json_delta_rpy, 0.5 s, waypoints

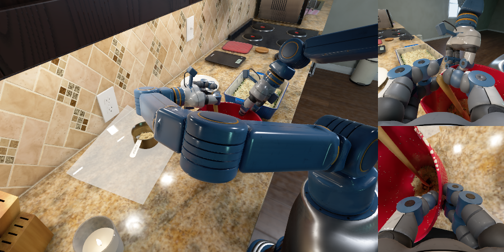R 165 430 1058, -31 41 -86, 92 -9 -38, 1, tips 0 -13 116, 15 11 120, -15 11 121. L 114 528 1122, 81 -57 -13, -56 -82 8, 4, tips 0 14 107, 15 -11 108, -15 -13 109. Camera -435 306 1491, 65 37 -66, 50 -86 1

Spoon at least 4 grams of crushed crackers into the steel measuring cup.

{"right": {"position": {"x": 0.7, "y": 0.0, "z": -0.1}, "rotation": {"roll": 0.1, "pitch": 0.1, "yaw": 0.0}, "grip": 0.00, "thumb": {"thumb_x": 0.0, "thumb_y": 5.6, "thumb_z": -3.4}, "index": {"index_x": -0.1, "index_y": -3.1, "index_z": -1.4}, "middle": {"middle_x": 0.0, "middle_y": -3.0, "middle_z": -1.5}}, "left": {"position": {"x": -32.6, "y": -49.3, "z": 26.8}, "rotation": {"roll": 17.3, "pitch": -12.9, "yaw": -5.9}, "grip": 0.00, "thumb": {"thumb_x": 0.0, "thumb_y": -1.5, "thumb_z": -0.9}, "index": {"index_x": 0.0, "index_y": 0.9, "index_z": 0.1}, "middle": {"middle_x": 0.7, "middle_y": 1.4, "middle_z": -0.9}}}
